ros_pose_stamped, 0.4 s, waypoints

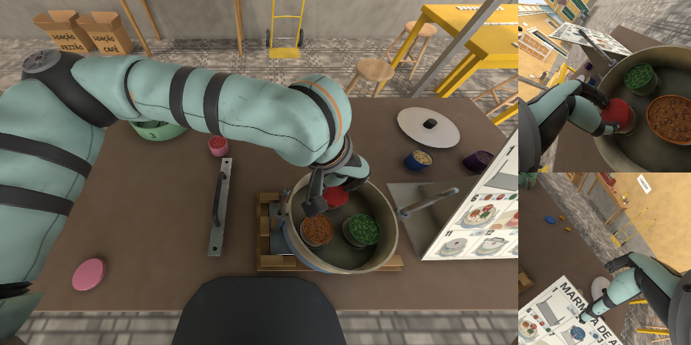R 399 -411 338, -1 0 -100, 99 17 -1, 81, tips 13 -10 103, 18 89 104, 3 90 105. L 363 -149 131, 1 -3 -100, -18 98 -3, 34, tips 12 -16 104, 18 -63 105, 4 -63 105. Base. Head 0 43. Camera 220 -2 435, 51 0 -86, 0 -100 0
right_pose: {position: {x: 0.3993, y: -0.4108, z: 0.3375}, orientation: {x: -0.646, y: -0.764, z: 0.002, w: 0.002}}
right_gripper: {position: 0.0806}
right_thumb: {thumb_x: 0.0127, thumb_y: -0.0105, thumb_z: 0.1033}
right_index: {index_x: 0.0178, index_y: 0.0891, index_z: 0.1042}
right_middle: {middle_x: 0.0034, middle_y: 0.0897, middle_z: 0.1052}
left_pose: {position: {x: 0.3633, y: -0.1490, z: 0.1313}, orientation: {x: -0.091, y: 0.996, z: -0.013, w: 0.002}}
left_gripper: {position: 0.0341}
left_thumb: {thumb_x: 0.0125, thumb_y: -0.0160, thumb_z: 0.1041}
left_index: {index_x: 0.0178, index_y: -0.0625, index_z: 0.1053}
left_middle: {middle_x: 0.0035, middle_y: -0.0628, middle_z: 0.1049}
base: {forward: 0.0000, left: 0.0000, turn_left: 0.000}
head: {pan: 0.000, tilt: 0.750}

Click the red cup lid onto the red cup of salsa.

right_pose: {position: {x: 0.3996, y: -0.4104, z: 0.3375}, orientation: {x: -0.642, y: -0.767, z: 0.000, w: 0.003}}
right_thumb: {thumb_x: 0.0126, thumb_y: -0.0103, thumb_z: 0.1033}
right_index: {index_x: 0.0178, index_y: 0.0890, index_z: 0.1043}
right_middle: {middle_x: 0.0034, middle_y: 0.0896, middle_z: 0.1053}
left_pose: {position: {x: 0.3633, y: -0.1490, z: 0.1253}, orientation: {x: -0.091, y: 0.996, z: -0.013, w: 0.002}}
left_gripper: {position: 0.0345}
left_thumb: {thumb_x: 0.0132, thumb_y: -0.0156, thumb_z: 0.1050}
left_index: {index_x: 0.0180, index_y: -0.0624, index_z: 0.1054}
left_middle: {middle_x: 0.0034, middle_y: -0.0631, middle_z: 0.1049}
base: {forward: 0.0007, left: 0.0007, turn_left: 0.000}
